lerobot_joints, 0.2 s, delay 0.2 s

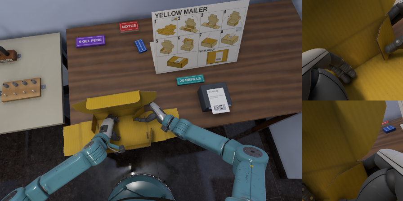R joints 38 39 -77 80 49 12 74, 479 -80 813, 6 91 -41, 100 -6 0, 30, tips 16 25 124, 21 70 125, 4 69 125. L joints 31 23 -66 102 0 -65 76, 428 19 798, 3 -27 -96, -100 1 -3, 61, tips 16 -10 124, 21 -87 126, 4 -85 124. Torso joints 349. Base. Camera 209 -88 1736, 33 -7 -94, -17 -99 1
{"right_j1.pos": 37.6, "right_j2.pos": 39.3, "right_j3.pos": -77.0, "right_j4.pos": 79.6, "right_j5.pos": 49.0, "right_j6.pos": 11.9, "right_j7.pos": 74.1, "right_grip.pos": 31, "right_thumb_x.pos": 15.6, "right_thumb_y.pos": 24.7, "right_thumb_z.pos": 124.4, "right_index_x.pos": 20.8, "right_index_y.pos": 69.8, "right_index_z.pos": 125.3, "right_middle_x.pos": 3.9, "right_middle_y.pos": 69.1, "right_middle_z.pos": 125.2, "left_j1.pos": 30.8, "left_j2.pos": 22.7, "left_j3.pos": -66.1, "left_j4.pos": 102.5, "left_j5.pos": 0.4, "left_j6.pos": -64.5, "left_j7.pos": 76.4, "left_grip.pos": 63, "left_thumb_x.pos": 16.4, "left_thumb_y.pos": -10.1, "left_thumb_z.pos": 124.0, "left_index_x.pos": 21.3, "left_index_y.pos": -86.6, "left_index_z.pos": 125.7, "left_middle_x.pos": 4.4, "left_middle_y.pos": -84.9, "left_middle_z.pos": 123.8, "t1.pos": 348.8, "forward.pos": 0.0, "left.pos": 0.0, "turn_left.pos": 0.0}

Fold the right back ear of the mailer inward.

{"right_j1.pos": 34.4, "right_j2.pos": 47.1, "right_j3.pos": -67.2, "right_j4.pos": 89.5, "right_j5.pos": 46.9, "right_j6.pos": -5.7, "right_j7.pos": 67.5, "right_grip.pos": 14, "right_thumb_x.pos": 15.3, "right_thumb_y.pos": 33.3, "right_thumb_z.pos": 123.0, "right_index_x.pos": 20.9, "right_index_y.pos": 61.8, "right_index_z.pos": 123.5, "right_middle_x.pos": 3.9, "right_middle_y.pos": 64.1, "right_middle_z.pos": 124.2, "left_j1.pos": 30.0, "left_j2.pos": 22.5, "left_j3.pos": -66.7, "left_j4.pos": 100.8, "left_j5.pos": -0.6, "left_j6.pos": -63.1, "left_j7.pos": 76.9, "left_grip.pos": 67, "left_thumb_x.pos": 15.3, "left_thumb_y.pos": -7.3, "left_thumb_z.pos": 124.9, "left_index_x.pos": 21.2, "left_index_y.pos": -86.1, "left_index_z.pos": 125.7, "left_middle_x.pos": 4.3, "left_middle_y.pos": -86.3, "left_middle_z.pos": 125.1, "t1.pos": 348.2, "forward.pos": 0.0, "left.pos": -0.1, "turn_left.pos": 0.0}
